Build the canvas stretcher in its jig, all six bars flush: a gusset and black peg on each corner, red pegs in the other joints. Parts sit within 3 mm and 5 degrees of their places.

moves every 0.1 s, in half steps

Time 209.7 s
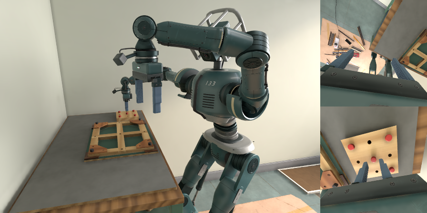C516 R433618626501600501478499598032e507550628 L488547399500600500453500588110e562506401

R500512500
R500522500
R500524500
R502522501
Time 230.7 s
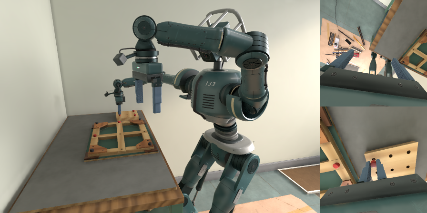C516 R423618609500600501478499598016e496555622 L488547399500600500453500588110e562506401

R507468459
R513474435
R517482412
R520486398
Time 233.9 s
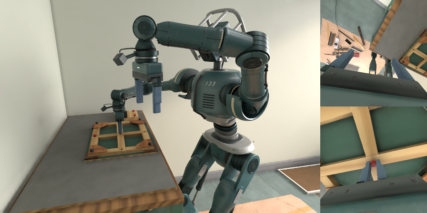C516 R438623531501600501478499598016e472570598 L488547399500600500453500588110e562506401

R498506499
R500510500
R502514501
R500512500
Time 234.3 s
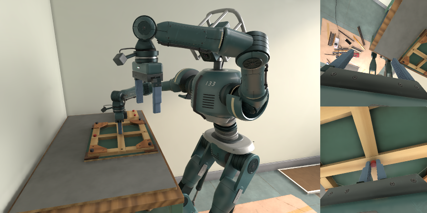C516 R438624531501600501478499598016e472571598 L488547399500600500453500588110e562506401

R500508500
hold
hold
R500502500500500500516
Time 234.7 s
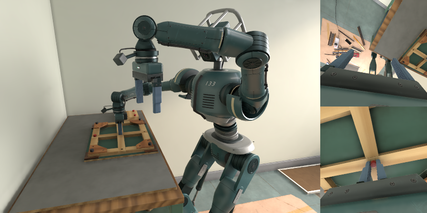C516 R438625531500600501478499598016e472571598 L488547399500600500453500588110e562506401

hold
hold
hold
R500498500
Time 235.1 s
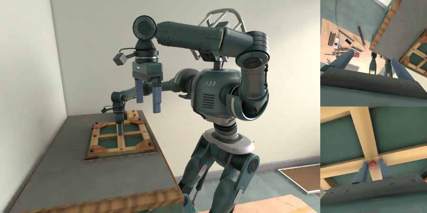C516 R438626532500600501478499598032e472571598 L488547399500600500453500588110e562506401

R500480500
R500462500
R500460500
R500466500
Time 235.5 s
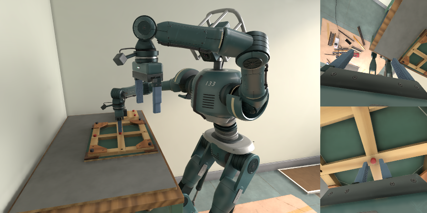C516 R438620531500600501478499598032e472570598 L488547399500600500453500588110e562506401

R500476500501500498500
R498486499
R498494499
R500498500
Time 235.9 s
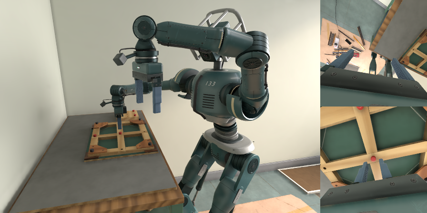C516 R438616531501600501478499598032e471569597 L488547399500600500453500588110e562506401

hold
hold
hold
R500498522
R503496548
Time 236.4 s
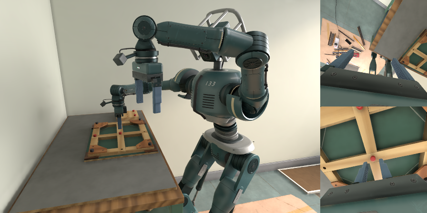C516 R438616533501600501478499598032e472568598 L488547399500600500453500588110e562506401

R504494578
R504492598
R506490608
R506492608
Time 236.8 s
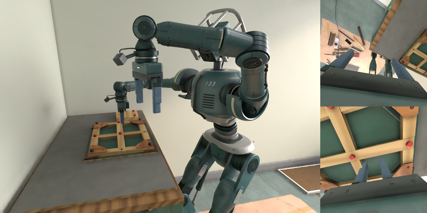C516 R439614553501600501479500598032e483562612 L488547399500600500453500588110e562506401

R505494610
R505494610
R505496610
R505500610
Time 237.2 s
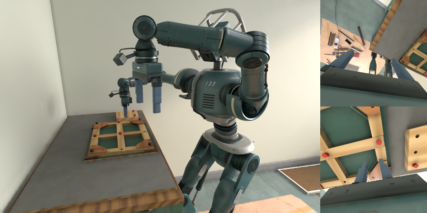C516 R440612577501600501478500598032e498553624 L488547399500600500453500588110e562506401

R505502610e558468527
R505502610e554478522
R505504610
R505508610
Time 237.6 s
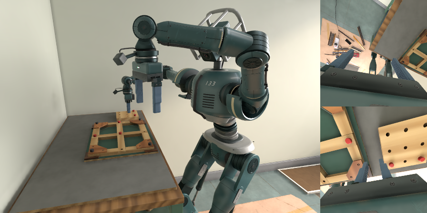C516 R441613601501600500478500598032e510547629 L488546399500600500453500588110e562505401

R505510610
R505510610
R505512610
R504512607
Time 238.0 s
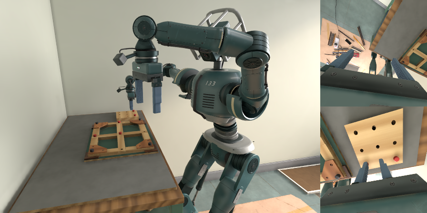C516 R443615625501600501478500598032e515544630 L488547399500600500453500588110e562506401

R503510591
R504508572
R503506544
R501504521
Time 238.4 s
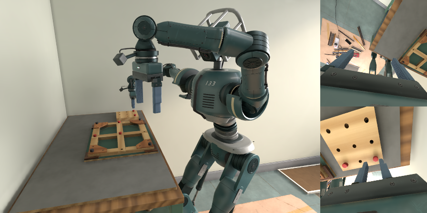C516 R444617641501600501478500598032e515544630 L488547399500600500453500588110e562506401

R499502506
R499500502
hold
hold
hold
